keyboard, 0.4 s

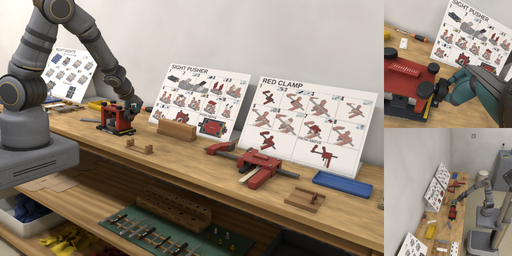R -218 339 1265, -22 93 28, 79 0 62, 3, tips 6 29 103, 14 52 105, 6 38 53. Base. Camera 422, 2 28 96, 100 -7 0

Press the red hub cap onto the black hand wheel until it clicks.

> a5 w3 x3
